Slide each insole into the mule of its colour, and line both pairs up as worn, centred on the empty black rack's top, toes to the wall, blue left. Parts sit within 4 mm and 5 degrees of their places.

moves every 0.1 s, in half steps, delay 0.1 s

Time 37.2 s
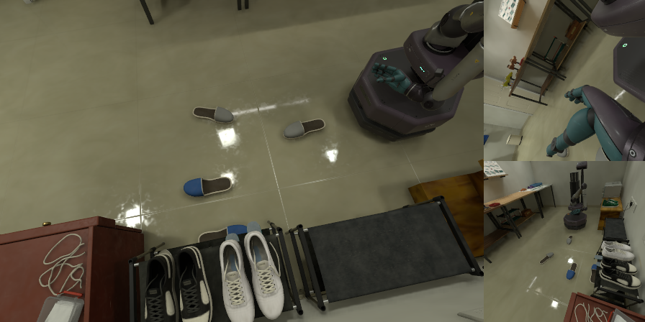C569 R643702431403499524522528594096t515488623i521606624m504606625r487607622l472604602e696612405

hold
Rm500498500
Ri498500500m500481499r500489501l500498501
Ri496500500m500456485r500458494l502476507
Ri495500500m502445462r502437467l506446496
Rm502460456r503450448l507439468
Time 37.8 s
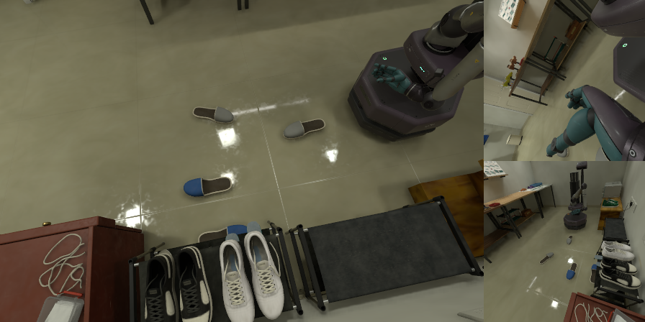C569 R643702431403499524522528594085t515488623i518605624m504572617r487576620l473589608e696612405

Ri498500500l505462455
Rl501489465
Rm500499494l500500486
Rm500500495r500501495l501500495
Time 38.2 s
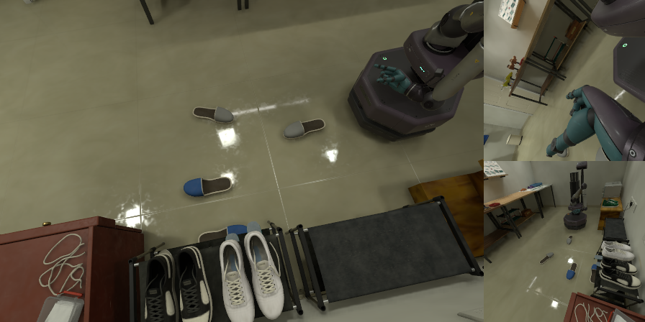C569 R643702431403499524522528594071t515488623i515605624m506543579r490539571l478538564e696612405

Rl501501497
Rr500500498l501500498
Rr500500499l500501499
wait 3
R500508502e500508500
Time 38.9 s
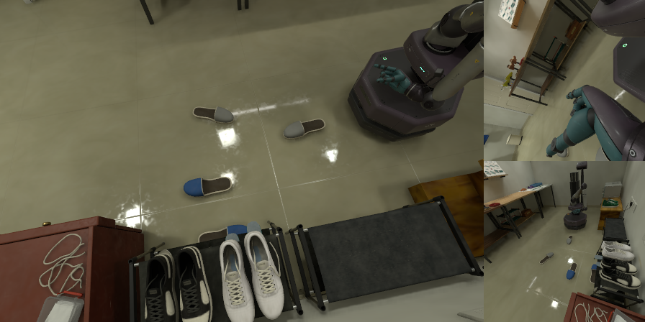C569 R643702431403499523522528594072t515488623i515605624m506543574r490540566l479539560e696612405

R500522502e500522500
R500538500e500540500
R502552500e499554496
R502562500e498562491
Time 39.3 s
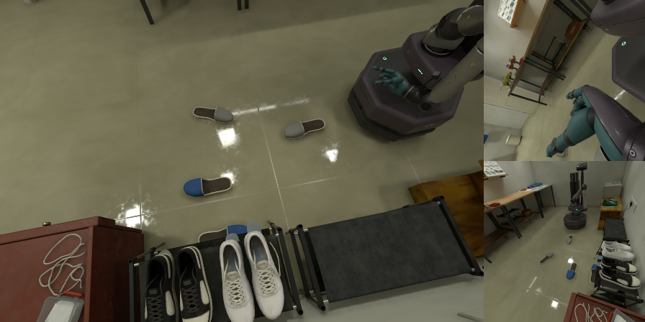C569 R643707431403499524522527594072t515488623i515605624m506543574r490540566l479539560e696616404

R502562502e498562491
R500556502e499556496
R500552500e500552500
R500548500e502550502
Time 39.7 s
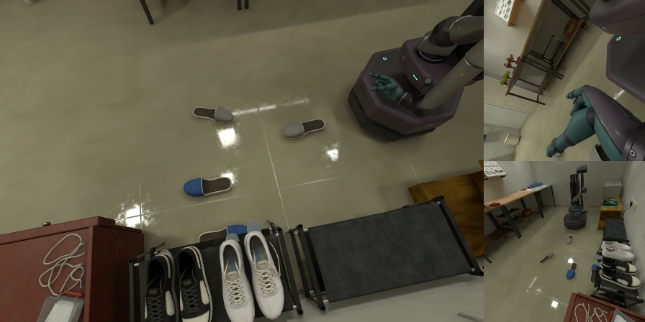C569 R643717432403499524522527594072t515488623i515605624m506543574r490540566l479539560e696626403

R500550500e500552502
R500550502e500552502
R500554502e500554500
R500552502e502554500
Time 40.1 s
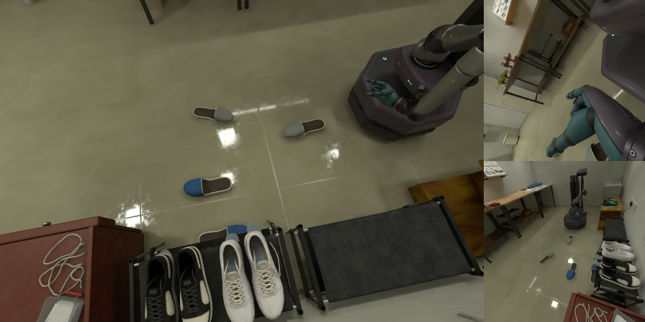C569 R643726431403499524522527594072t515488623i515605624m506543574r490540566l479539560e696635403

R502546500e503548505
R502532500e504534509
hold
hold
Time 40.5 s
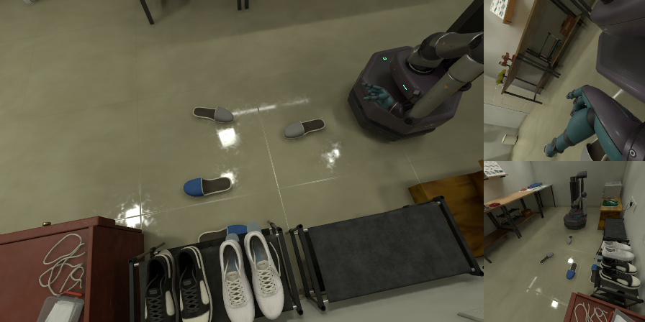C569 R643734431403499523522527594072t515488623i515606624m506543574r490540566l479539560e696643404

hold
hold
B502497502
B506489507
B512479514
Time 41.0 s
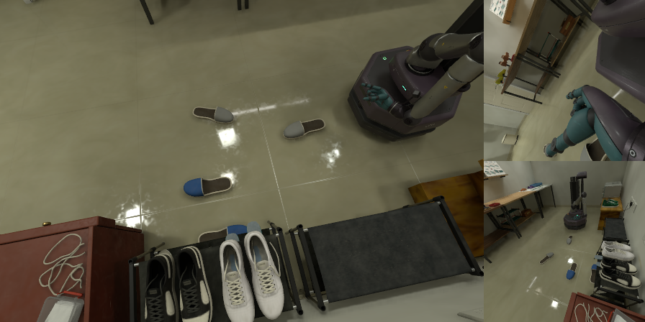C569 R643734432403499523522527594072t515488623i515605624m506543574r490540566l479539560e696644405

B518469520
B523461525
B527454530
B530449534
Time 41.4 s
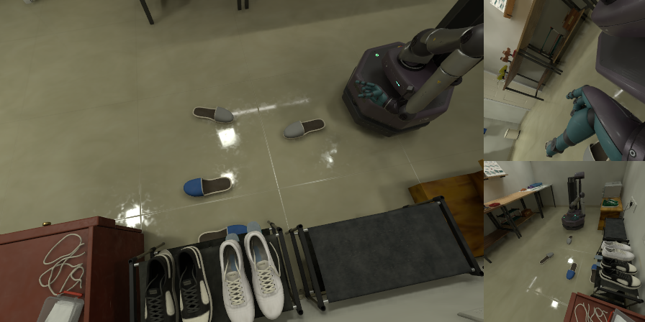C569 R636734437402499518517527595072t515488623i515605624m506543574r490540566l479539560e690644413

B533445536
B535443538
B536442539
B535443538
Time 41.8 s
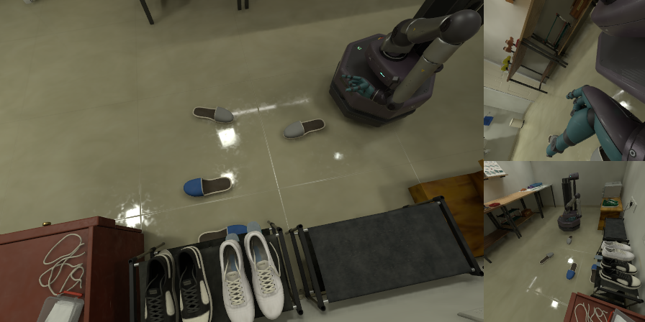C569 R621734446400499508507528596072t515488623i515606624m506543574r490540566l479539560e678644428

B532445536
B529450533
B526456530
B522463525
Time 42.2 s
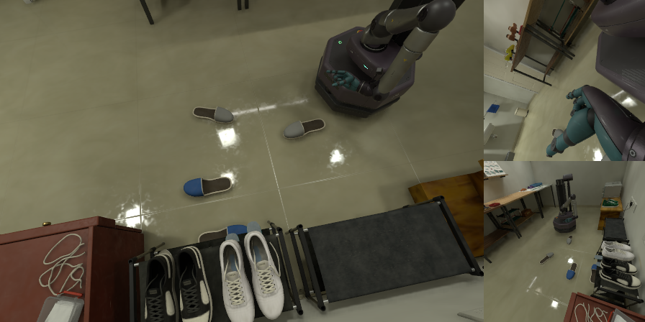C569 R605734454400499497497528596072t515488623i515606624m506543574r490540566l479539560e663644442

B517471519
B511481512
B505491506
B502496503
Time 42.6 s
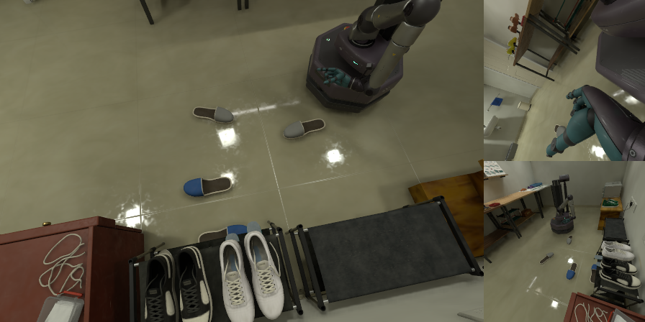C569 R596734457400499491491527596072t515488623i515606624m506543574r490540566l479539560e654644449

B502495504
B505489507
B508482510
B512476514
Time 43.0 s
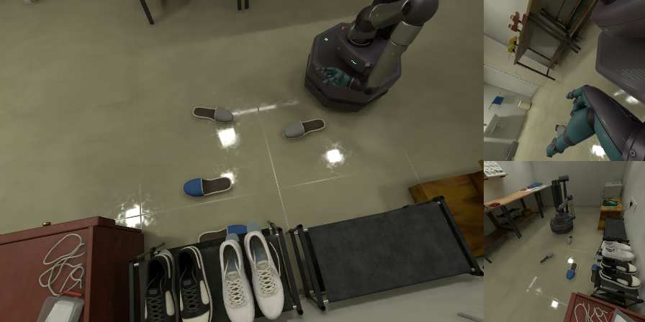C569 R594734458401499489490527596072t515488623i515606624m506543574r490540566l479539560e653644450

B514471517
B516467520
B518462523
B521458527
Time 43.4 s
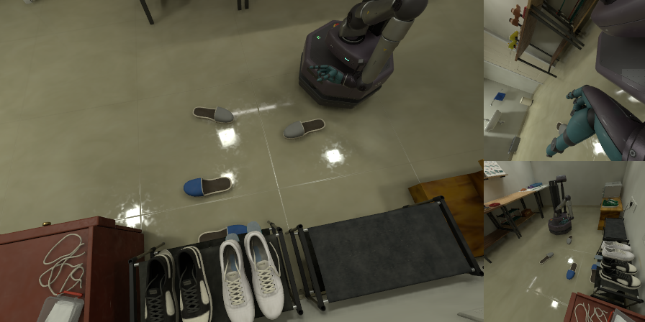C569 R586734461401499485485527595072t515488623i515606624m506543574r490540566l479539560e645644457

B524454529
B525450531
B527446533
B529443536
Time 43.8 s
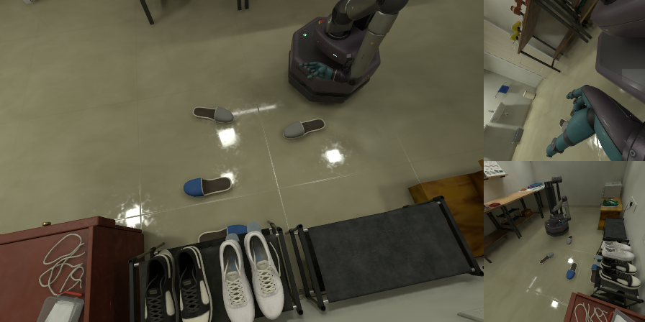C569 R573734466403499477477527593072t515488623i515606624m506543574r490540566l479539560e632644466

B530440537
B531438539
B532436540
B534435541
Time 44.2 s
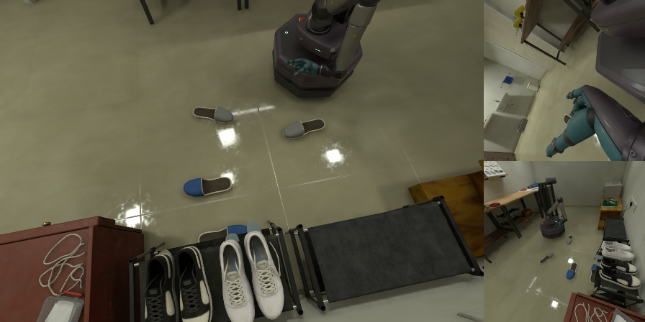C569 R555734471406499466467527590072t515488623i515606624m506543574r490540566l479539560e614644477

B534434541
B534433542
B534433542
B535433542
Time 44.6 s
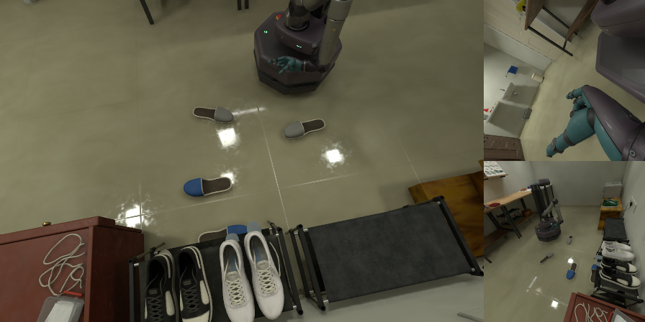C569 R535734473411499455456527586072t515488623i515606624m506543574r490540566l479539560e593644487

B534434541
B533435540
B532437539
B531439538
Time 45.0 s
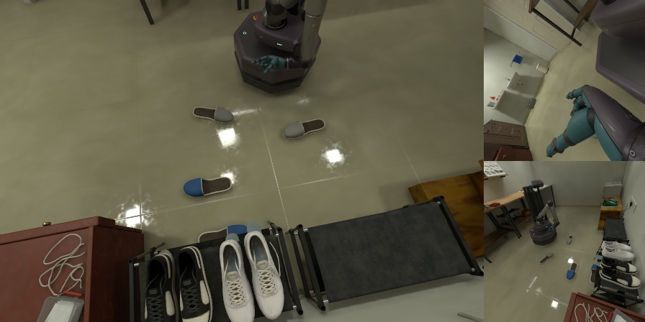C569 R514734473417499444446527580072t515488623i515606624m506543574r490540566l479539560e570644494

B530441537
B528444535
B526448533
B524452531
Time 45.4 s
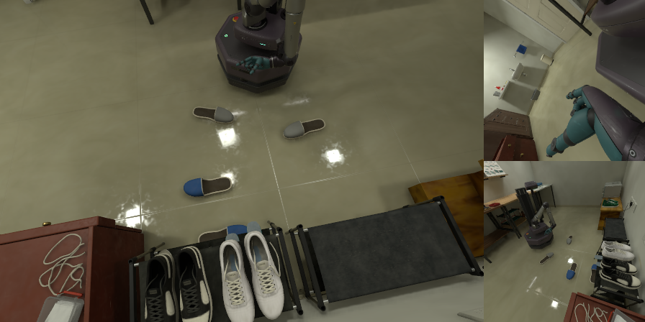C569 R496734471424499435438527573072t515488623i515606624m506543574r490540566l479539560e549644498

B522455528
B520459525
B518464522
B515469519
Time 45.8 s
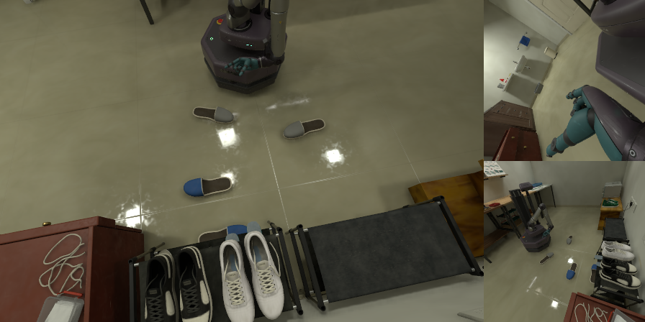C569 R482734468429499429432527568072t515488623i515606624m506543574r490540566l479539560e533644499

B513474516
B510479513
B507485510
B504490506
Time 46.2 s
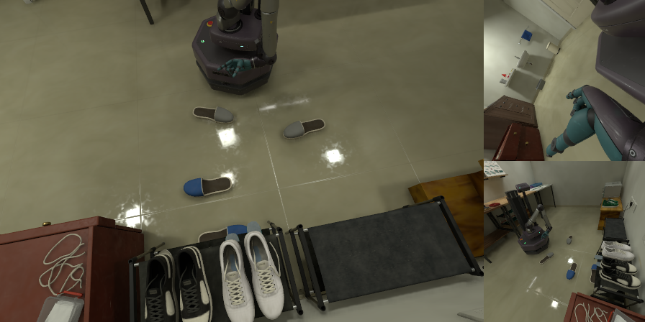C569 R474734466433499426428527564072t515488623i515606624m506543574r490540566l479539560e523644499

hold
B501495503
B502488507
B504476513
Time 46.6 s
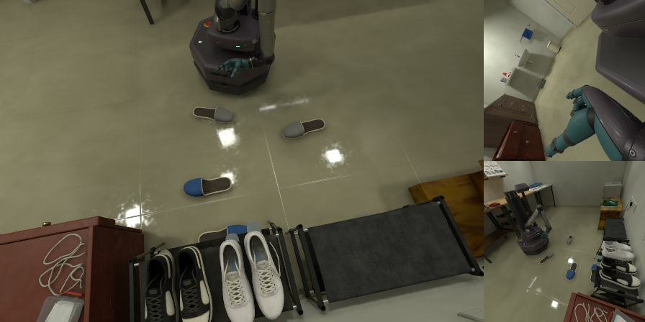C569 R472734465434499425428527563072t515488623i515606624m506543574r490540566l479539560e521644500

B506465519
B507456524
B509449529
B510442532
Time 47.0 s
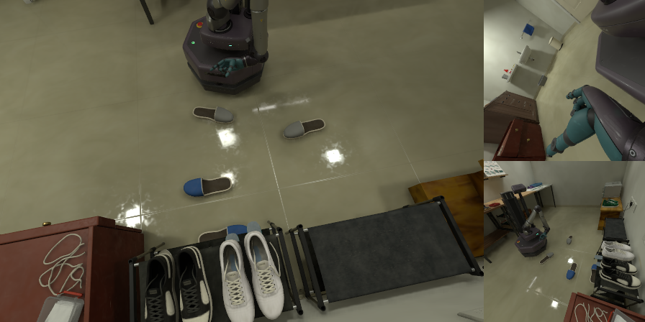C569 R464734466438499422424527560072t515488623i515606624m506543574r490540566l479539560e510644503

B511437535
B511434537
B512433538
B513432538
